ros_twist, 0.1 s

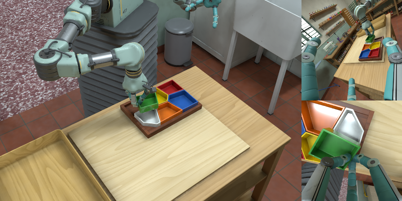R 357 -385 105, 4 3 -100, -67 -74 -4, 0, tips 0 -10 146, 5 4 146, -5 4 145. L 439 92 296, 11 -99 -7, -99 -10 -12, 142, tips 0 82 147, 71 -41 147, -71 -41 147. Base. Camera 858 -1209 1038, -34 64 -69, 88 47 0

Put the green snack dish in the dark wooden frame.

right_twist: {linear: {x: -0.078, y: 0.005, z: -0.005}, angular: {x: -0.05, y: 0.07, z: 0.45}}
right_gripper: {position: 0.031}
right_thumb: {thumb_x: 0.000, thumb_y: 0.000, thumb_z: 0.000}
right_index: {index_x: 0.000, index_y: 0.000, index_z: 0.000}
right_middle: {middle_x: 0.000, middle_y: 0.000, middle_z: 0.000}
left_twist: {linear: {x: 0.000, y: 0.000, z: 0.000}, angular: {x: 0.00, y: 0.00, z: 0.00}}
left_gripper: {position: 0.142}
left_thumb: {thumb_x: 0.000, thumb_y: 0.000, thumb_z: 0.000}
left_index: {index_x: 0.000, index_y: 0.000, index_z: 0.000}
left_middle: {middle_x: 0.000, middle_y: 0.000, middle_z: 0.000}
cmd_vel: {linear: {x: 0.000, y: 0.000}, angular: {z: 0.00}}
